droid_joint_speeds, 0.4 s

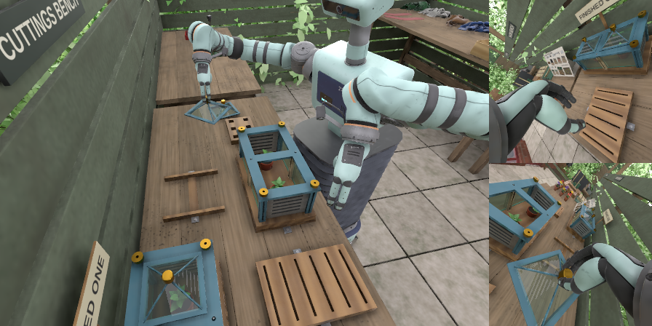R joints 78 68 -36 98 -107 95 137, 533 -195 249, 1 -1 -100, 47 88 -1, 14, tips 13 26 104, 20 52 105, 5 53 105. L joints 139 98 -108 118 -136 113 -131, 470 377 294, 0 0 -100, -71 -70 0, 33, tips 12 -16 104, 20 -62 105, 5 -62 105. Torso joints 194. Base. Camera 778 579 690, -32 -65 -69, -89 46 -1

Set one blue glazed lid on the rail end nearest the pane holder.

[0.30, -0.46, -0.17, 0.10, -0.10, 0.03, 0.19, 1.00, 0.000, 0.000, 0.000, 0.000, 0.000, 0.000, 0.000, 0.000, 0.000, 0.00, 0.00, 0.00, 0.00, 0.00, 0.00, 0.00, 0.59, 0.000, 0.000, 0.000, 0.000, 0.000, 0.000, 0.000, 0.000, 0.000, 0.000, 0.000, 0.000, 0.000]
